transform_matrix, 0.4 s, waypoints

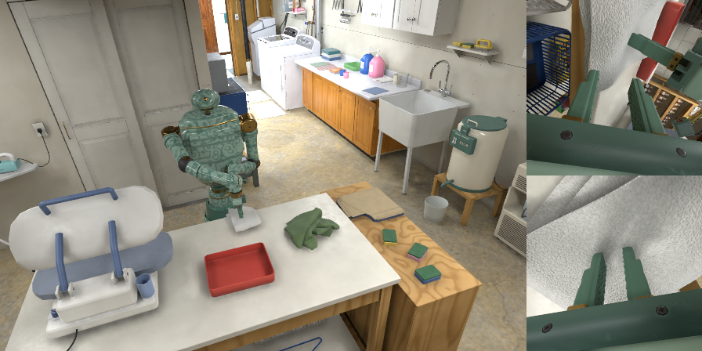R 553 63 29, 10 6 -99, -98 20 -9, 20. L 422 52 50, 90 -11 -43, 44 1 90, 34. Base. Camera 2057 -99 1162, -84 17 -51, 25 97 -8
right matrix: -0.198 -0.975 0.099 0.553 -0.977 0.204 0.059 0.063 -0.077 -0.085 -0.993 0.029; gripper: 0.020
left matrix: 0.095 0.435 0.895 0.422 0.994 0.012 -0.111 0.052 -0.059 0.900 -0.431 0.050; gripper: 0.034
base: 0.000 0.000 0.000

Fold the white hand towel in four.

right matrix: -0.195 -0.976 0.096 0.552 -0.978 0.201 0.058 0.063 -0.076 -0.082 -0.994 0.027
left matrix: 0.095 0.435 0.895 0.422 0.994 0.013 -0.112 0.052 -0.060 0.900 -0.431 0.050
base: -0.005 0.000 0.000
